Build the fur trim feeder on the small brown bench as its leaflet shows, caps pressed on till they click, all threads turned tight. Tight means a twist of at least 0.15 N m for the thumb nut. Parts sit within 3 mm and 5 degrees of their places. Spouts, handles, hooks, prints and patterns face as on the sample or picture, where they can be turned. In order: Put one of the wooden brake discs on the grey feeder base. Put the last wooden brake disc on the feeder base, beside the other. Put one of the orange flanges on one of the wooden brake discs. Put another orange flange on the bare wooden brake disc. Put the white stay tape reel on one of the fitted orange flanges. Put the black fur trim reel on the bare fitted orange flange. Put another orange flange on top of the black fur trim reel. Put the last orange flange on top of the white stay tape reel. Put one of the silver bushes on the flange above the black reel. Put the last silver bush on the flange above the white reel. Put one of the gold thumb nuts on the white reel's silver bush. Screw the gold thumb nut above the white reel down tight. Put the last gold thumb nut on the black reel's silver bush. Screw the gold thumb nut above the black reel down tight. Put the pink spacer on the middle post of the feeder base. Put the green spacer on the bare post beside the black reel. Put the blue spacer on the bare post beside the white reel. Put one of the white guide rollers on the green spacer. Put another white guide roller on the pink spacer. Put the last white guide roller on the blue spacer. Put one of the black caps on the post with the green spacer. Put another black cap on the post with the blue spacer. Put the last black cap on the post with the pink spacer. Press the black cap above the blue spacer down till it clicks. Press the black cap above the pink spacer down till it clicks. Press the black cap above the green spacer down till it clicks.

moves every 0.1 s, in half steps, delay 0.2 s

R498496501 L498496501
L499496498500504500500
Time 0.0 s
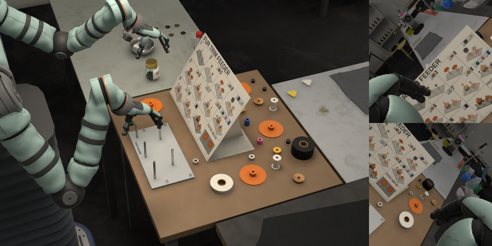C543 R469771540500600500593500538081t513490603i518589604m503590605e422783491 L474765621500600500407500462081t513510603i518411604m503411605e398766635

L507490487501518497500e506484524
L518484475504538495500e513462556
L525482469505556497500e516436582
L520486478505564502500e513412599
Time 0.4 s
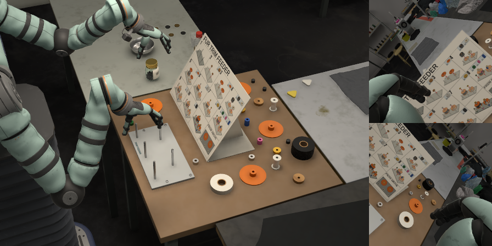C543 R470771539500600500593500538081t513490603i518589604m503590605e422783491 L477763618501600502403502476081t513510603i518411604m503411605e400762640

R496496502 L511488499502560504500e503394605
L504488525496548505500e490392598
R496496500 L500482543493532504500e481402580
L497480542492518502500e481428555
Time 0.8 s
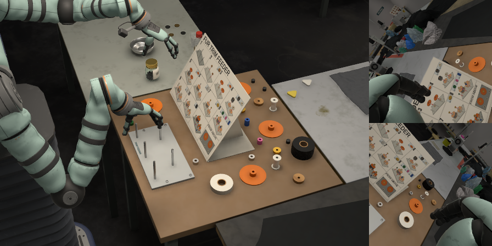C543 R470771540500600500593500538081t513490603i518589604m503590605e422783492 L480761617500600504402499519081t513510603i518411604m503411605e401741661

L499484528493508499500e487456532
Le495484512
L498496501
hold
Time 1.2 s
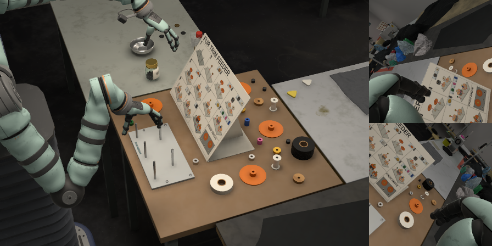C543 R469771540500600500593500538081t513490603i518589604m503590605e422783492 L480759624500600500404500527081t513510603i518411604m503411605e398731669

hold
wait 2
L496494500
L494494501
hold
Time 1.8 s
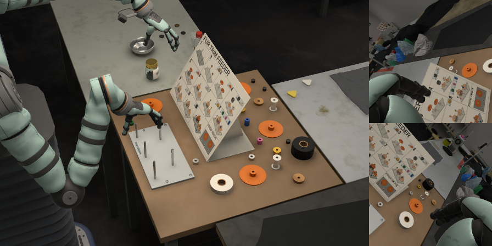C543 R469771540500600500593500538081t513490603i518589604m503590605e422783492 L480759623500600500404500527081t513510603i518411604m503411605e397731669

hold
hold
R499496507500498500500
R501494533503490501500e522488504
R504490577506478503500e548472506
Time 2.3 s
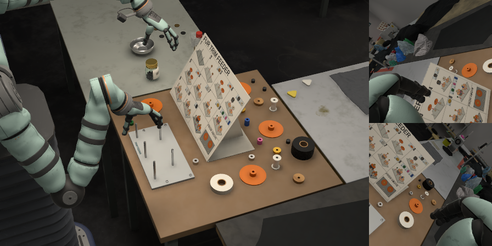C543 R469771540500600500593500538081t513490603i518589604m503590605e422783492 L480758624500600500404500527081t513510603i518411604m503411605e397730670

R504486615507468505500e574452516
R503486640505462506500e591430523
R503494648504462507500e599410525
R511500634500468504500e598394523
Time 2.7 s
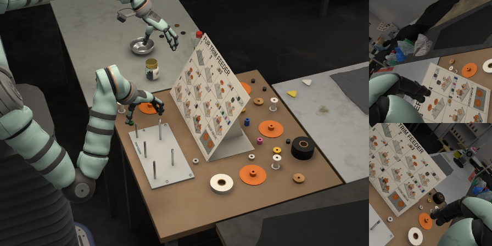C543 R470770555497600502586501551081t513490603i518589604m503590605e432777494 L480758623500600500404500527081t513510603i518411604m503411605e397730670

R529506607498478501500e588384522
R548506574499490498500e571382515 L496496497
R566500544501498493500e551390507
R570492522503502489500e533408503
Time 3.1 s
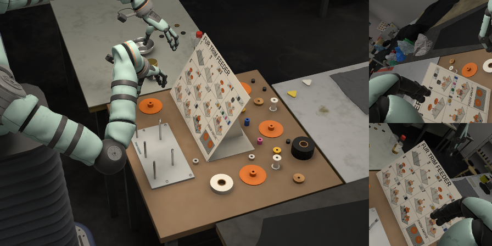C543 R475771586494600499571505570081t513490603i518589604m503590605e457748500 L480759624500600500404500527081t513510603i518411604m503411605e397730670

R557488506504504491500e520434499
R534490500e510464502
hold
hold
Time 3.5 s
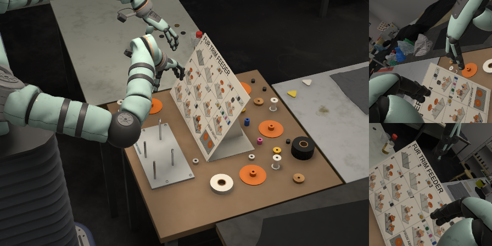C543 R488771590499600499572501569081t513490603i518589604m503590605e461735501 L480758623500600500404500527081t513510603i518411604m503411605e397730670

R497496499
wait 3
R496494497
hold
hold
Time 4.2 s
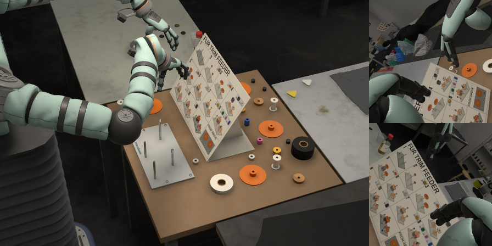C543 R490770590499600500572500569081t513490603i518589604m503590605e462733501 L480758623500600500404500527081t513510603i518411604m503411605e397730670

hold
L497496499
R496496500
Re502502504 Le504504498
R497496499 L497496499
Re504506503 Le504506500
Re505508504 Le506506499
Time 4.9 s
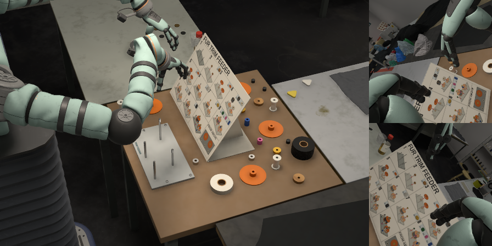C543 R490770590499600500572500569081t513490603i518589604m503590605e462733500 L480758623500600500404500527081t513510603i518411604m503411605e397730670

R497496499e506510503 Le507510501
Re506508503 Le507508501
R497496499499500498500e506510503 L497494499e507510501
Re506510503 Le507510501
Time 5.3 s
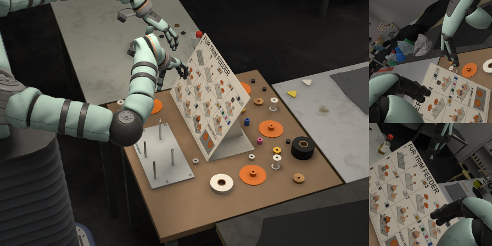C543 R490770590499600500572500569081t513490603i518589604m503590605e463734500 L480758623500600500404500527081t513510603i518411604m503411605e398732670

R497496499e506514503 Le507512501
Re508514503 Le510512502
Re509514504 Le510514502
Re509516504 Le510514502
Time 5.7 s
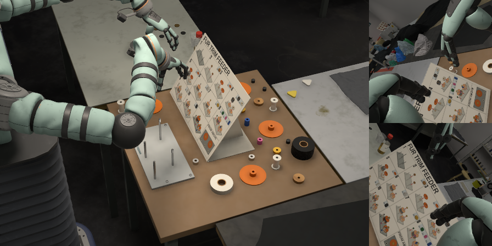C543 R490770590500600500572500569081t513490603i518589604m503590605e464737501 L480758623500600500404500527081t513510603i518411604m503411605e399734671

Re509514504 Le510514502
R497494499e511516503 Le512516501
Re511516503 Le513516502
Re512516505 Le513516502
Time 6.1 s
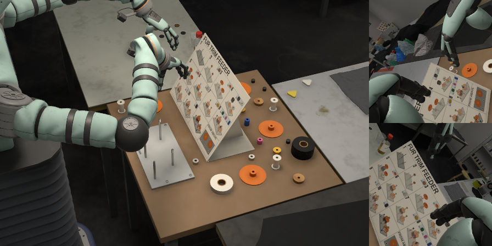C543 R490770590500600500572500569081t513490603i518589604m503590605e467741501 L480758623500600500404500527081t513510603i518411604m503411605e401738672

Re512518505 L497494499e514516502
Re512520505 L497494499e514518502
Re513518507 Le514518502
Re513518507 Le514518502
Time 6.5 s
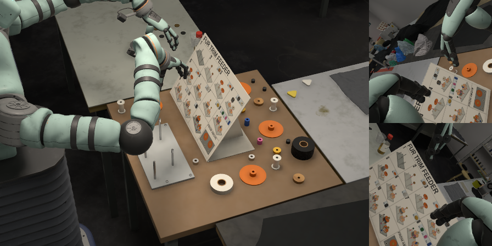C543 R490769590500600500572500569081t513490603i518589604m503590605e469744502 L480758623500600500404500527081t513510603i518411604m503411605e404742673

Re513520507 Le514518502
Re513520507 Le516518501
Re513518507 Le516520501
Re514520509 Le516520501
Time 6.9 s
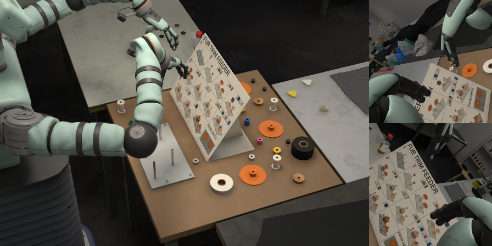C543 R490769590500600500572500569081t513490603i518589604m503590605e471747503 L480758623500600500404500527081t513510603i518411604m503411605e406744673

Re512522510 Le518520500
R496496500e512520510 Le515518499
Re511518508 Le515516499
Re512520510 Le515518499
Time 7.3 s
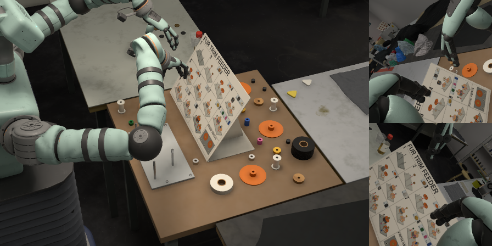C543 R490769590500600500572500569081t513490603i518589604m503590605e474751504 L480758623500600500404500527081t513510603i518411604m503411605e409748674

Re512522510 Le517520498
Re512520510 L497496499e516520496
Re510520511 Le519518497
Re511522512 Le518520495
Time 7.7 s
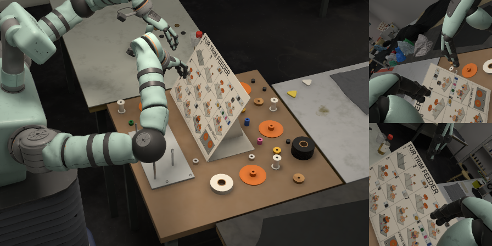C543 R489769590500600500572500569081t513490603i518589604m503590605e476755506 L480758623500600500404500527081t513510603i518411604m503411605e412752674

Re511522512 Le516520496
Re511522512 Le517520493
Re511522512 Le517522493
Re508520511 L497498499e512518494
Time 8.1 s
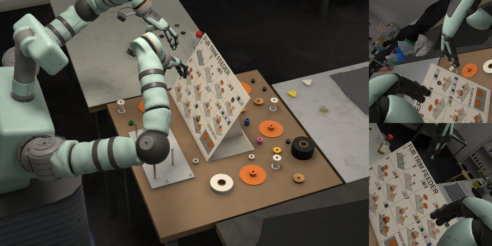C543 R490769590500600500572500569081t513490603i518589604m503590605e478758508 L480758623500600500404500527081t513510603i518411604m503411605e415755674

Re509524513 Le515522494
Re510526515 Le518524491
R497498499e509526518 Le519524488
Re507524514 Le517520489
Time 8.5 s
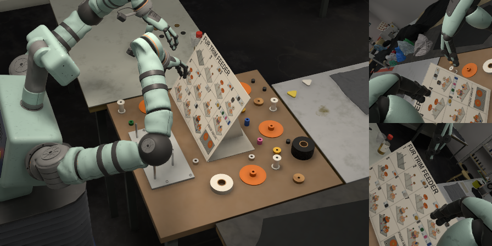C543 R490769590500600500572500569081t513490603i518589604m503590605e480762510 L480758623500600500404500527081t513510603i518411604m503411605e417759672

Re506520512 L497498499e513518491
Re506518512 Le511516492
R497500499e506520512 Le511518492
Re506518512
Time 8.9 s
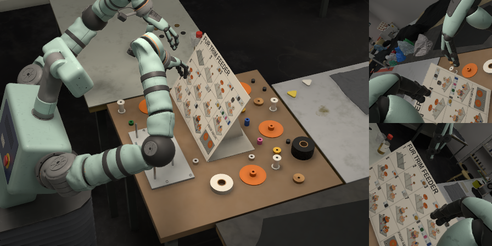C543 R490769590500600500572500569081t513490603i518589604m503590605e481766513 L480758624500600500404500527081t513510603i518411604m503411605e420762670

Re507516510 Le512516494
R498500501e505514509 L499500498e512514494
Re506516508 Le510512493
hold
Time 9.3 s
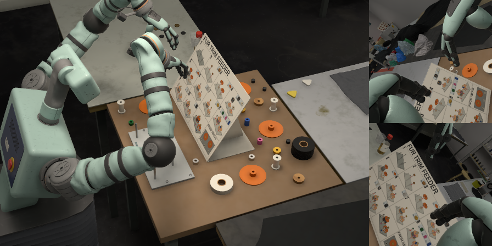C543 R490769590500600500573500569081t513490603i518589604m503590605e481768515 L480758624500600500404500527081t513510603i518411604m503411605e421765669

Re505510504 L498500501e507510496
R497500499 Le508512498
hold
hold
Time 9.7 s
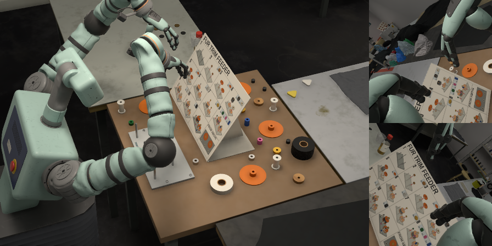C543 R490769590500600500572500569081t513490603i518589604m503590605e481769515 L480758623500600500404500527081t513510603i518411604m503411605e422766668

R497498499
hold
hold
L491512514
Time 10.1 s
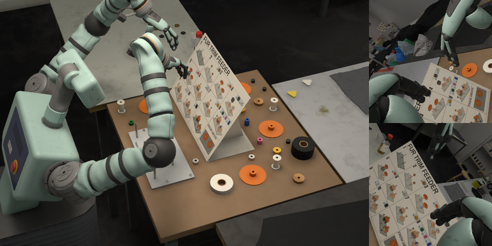C543 R490769590500600500572500569081t513490603i518589604m503590605e481770516 L480758623500600500404500527081t513510603i518411604m503411605e422766668

L482524530499498498500
L474538550498498496500
L467546562497498495500
L468546560499498494500
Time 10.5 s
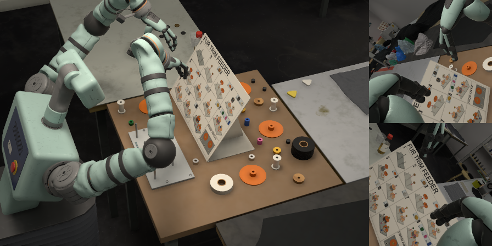C543 R490770590500600500572500569081t513490603i518589604m503590605e482770516 L478761626501600500404501526081t513510603i518411604m503411605e420769672

L472538551499498494500
L480528535
L487518523
L492508511
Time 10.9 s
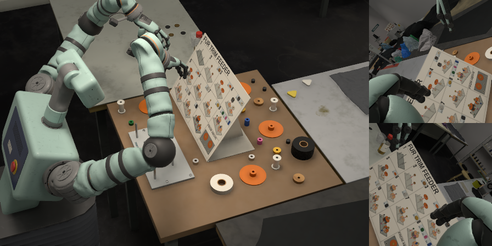C543 R490770590500600500572500569081t513490603i518589604m503590605e482770516 L472771639506600498403507525081t513510603i518411604m503411605e412779686

hold
hold
L499498498
hold
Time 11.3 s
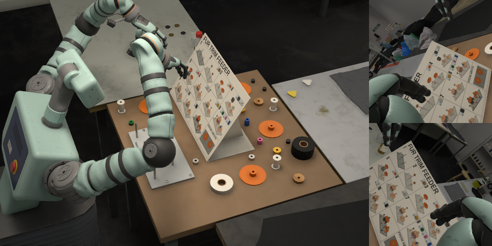C543 R490770590500600500573500569081t513490603i518589604m503590605e482770516 L470774642506600498403506525081t513510603i518411604m503411605e409781689

hold
L499498498
L501498497
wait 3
B500499502
B501494510
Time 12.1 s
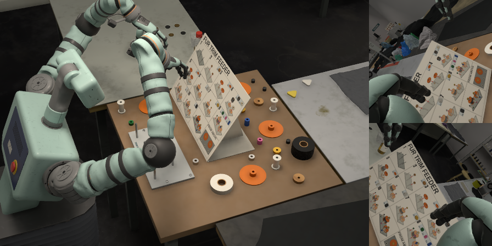C543 R490770590500600500572500569081t513490603i518589604m503590605e482770516 L471774642506600498403506525081t513510603i518411604m503411605e409781689

B502488520
B502482531
B503477541
B505472550
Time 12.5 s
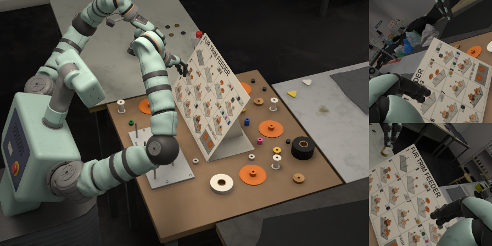C543 R490770593500600499570500572081t513490603i518589604m503590605e484770517 L469774644506600499402506521081t513510603i518411604m503411605e407781689

B506467557
B506463564
B507461570
B508458575
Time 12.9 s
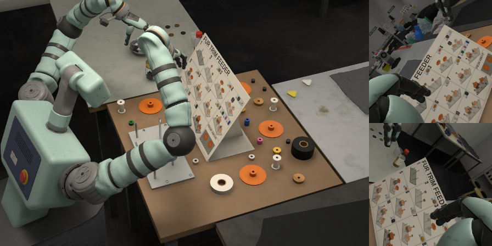C543 R490770603500600500557500582081t513490603i518589604m503590605e496770526 L461774650506600500400506505081t513510603i518411604m503411605e394781684

B508456578
B508456578
B508456578
B508457576
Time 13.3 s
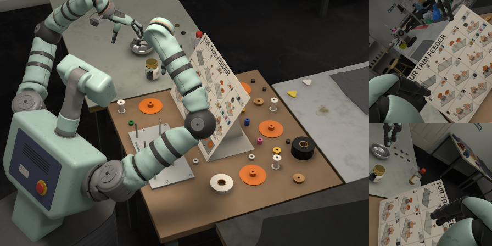C543 R488770616500600500537500593081t513490603i518589604m503590605e511770542 L449774655506600501402506482081t513510603i518411604m503411605e376781674

B508458574
B507461569
B506465562
B505469555
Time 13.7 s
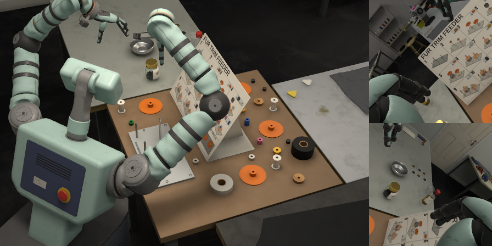C543 R483770629500600500514500599081t513490603i518589604m503590605e522770563 L436774658506600503409506460081t513510603i518411604m503411605e360781659

B504473547
B503478538
B502484528
B501491517
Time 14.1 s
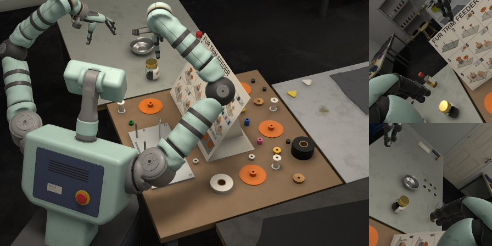C543 R478770636500600500498500600081t513490603i518589604m503590605e527770579 L427774658505600503416506445081t513510603i518411604m503411605e351781646

B501496507
hold
hold
hold
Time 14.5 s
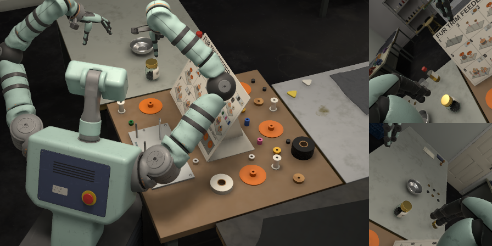C543 R476770639500600500494500600081t513490603i518589604m503590605e528770584 L424774658505600504419506442081t513510603i518411604m503411605e348781641

hold
R501478497t500505501i500495501m500494500
R504460498t500511501i500489501m500489500
R517458498501502502500t500508501i500488501m500488500
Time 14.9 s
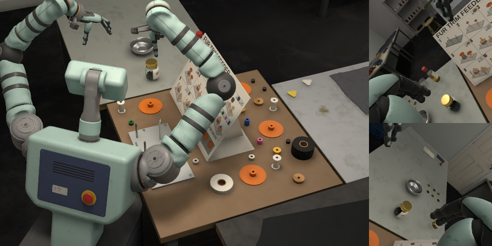C543 R476769639500600500494500600081t513490603i518589604m503589605e528770584 L424774658505600504419506442081t513510603i518411604m503411605e349781641

R538464500t500505500i500496500m500495500
R569472502501504502500t500504500i500497500m500496500
R592480504502508504500t500510501i500495500m500497500
R604494500502508504500t500502500i500499500m500498500
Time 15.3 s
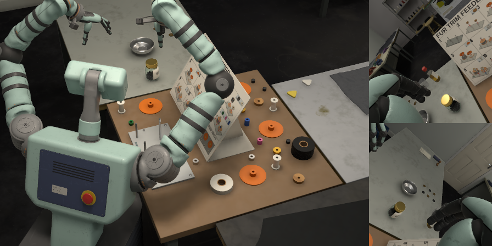C543 R482761639499600500495500600066t513499605i518578606m503578605e527767583 L424774657505600504419506442081t513510603i518411604m503411605e349781641

R605508497502508504500t500509500i500496500m500497500e544540481
R604520496501512506500t500498499i500501500m500499500e545542479
R603528494501514506500m500501500e545544474
R602530492503514505500m500501500e542546473
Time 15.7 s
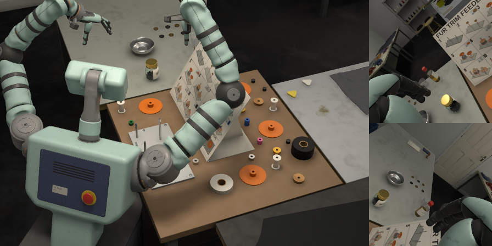C543 R505762640495600501502499600055t513507605i518574606m504575605e535772577 L424774657505600504419506442081t513510603i518411604m503411605e349781641

R599532491503516505500t500498500
R598536489503518505500
R598536489504518507500
R596538490504516507500
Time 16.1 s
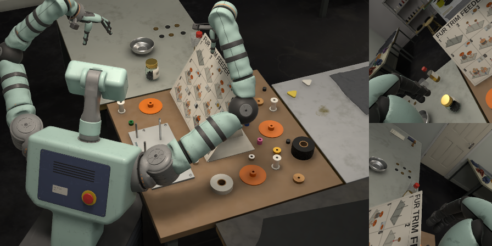C543 R527769639490599504513498599060t513503604i518575606m504576605e545781570 L424774657505600504419506442081t513510603i518411604m503411605e349781641

R597540492504516507500
R596542493504514507500
R594544494504512507500
R591548498504510507500
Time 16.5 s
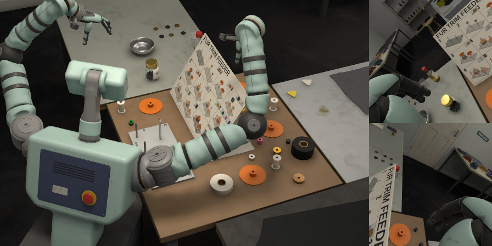C543 R549779637485599508526496597060t513503604i518575606m504576605e551789561 L424774657505600504419506442081t513510603i518411604m503411605e349781641

R587554502504508507500
R582562507503506505500
R576568512503504505500
R561576522503504505500
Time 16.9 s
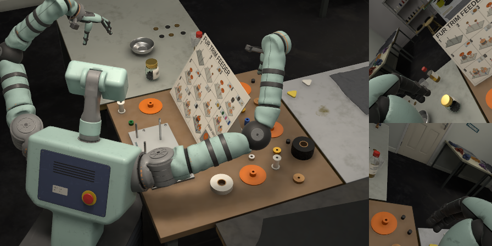C543 R569791638479597512532496595060t513503604i518575606m504576605e554795556 L424774657505600504419506442081t513510603i518411604m503411605e349781641

R545582531503504505500
R523586540503504505500
R500588547503504505500
R484586551502504504500
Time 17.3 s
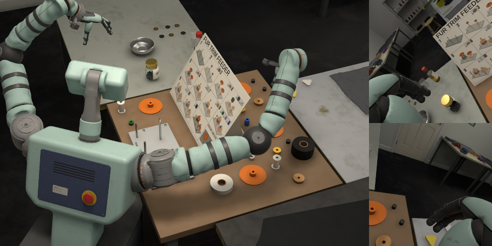C543 R582809644475596514535495594060t513503604i518575606m504576605e555802558 L424774657505600504419506442081t513510603i518411604m503411605e349781641

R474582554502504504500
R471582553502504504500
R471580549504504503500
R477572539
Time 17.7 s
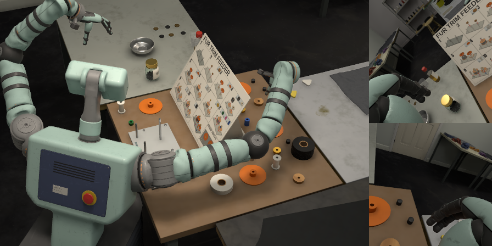C543 R579828656472595516538496593060t513503604i518575606m504576605e555811562 L424774657505600504419506442081t513510603i518411604m503411605e349781641

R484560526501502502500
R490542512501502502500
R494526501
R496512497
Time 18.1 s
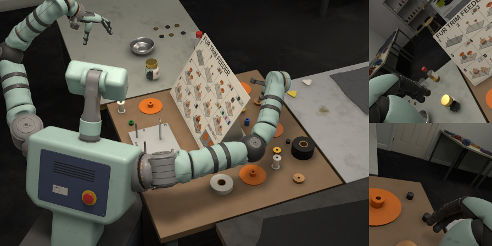C543 R575844663470594517539496592060t513503604i518575606m504576605e554820567 L424774658505600504419506442081t513510603i518411604m503411605e349781641

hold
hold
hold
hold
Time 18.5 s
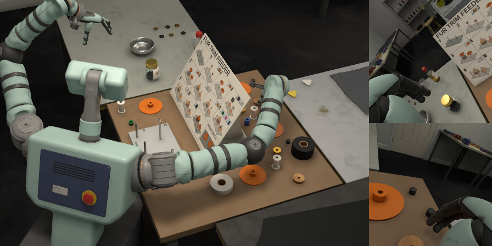C543 R575847664470594518540495592060t513503604i518575606m504576605e554822566 L424774657505600504419506442081t513510603i518411604m503411605e349781641

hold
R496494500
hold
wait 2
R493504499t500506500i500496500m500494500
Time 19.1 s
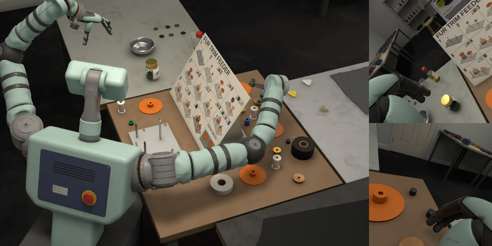C543 R574847664470594518539495592060t513503604i518575606m504576605e554822567 L424774657505600504419506442081t513510603i518411604m503411605e349781641

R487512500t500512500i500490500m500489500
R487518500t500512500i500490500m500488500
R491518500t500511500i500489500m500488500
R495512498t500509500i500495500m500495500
